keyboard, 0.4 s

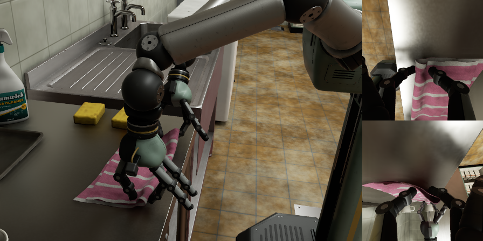R -15 496 906, -14 75 -64, 98 0 -22, 22, tips 0 -21 145, 23 100 132, 0 19 146, -23 98 133. L -61 499 644, -1 100 -1, -98 -1 22, 22, tips 0 20 145, 23 -103 129, 0 -19 147, -23 -102 129. Camera 529, 2 45 89, 100 -4 0

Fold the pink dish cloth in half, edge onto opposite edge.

R> x3 thumb 0 2 0 index 0 0 1 middle 0 -3 0 L> x4 thumb 0 -3 0 middle 0 3 0
